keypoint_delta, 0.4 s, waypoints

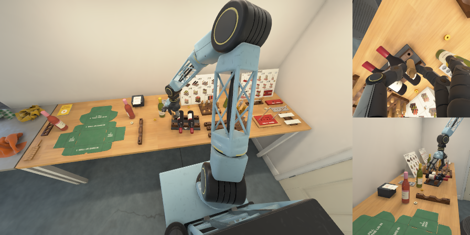R -27 744 626, -4 100 6, -69 -7 72, 17, tips 0 -22 175, 30 95 176, 0 19 177, -30 95 176. Base. Camera 921, 0 78 63, 100 0 0

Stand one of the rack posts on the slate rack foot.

R500538501490499508510501487t500520492i500500500m500472487r500501499
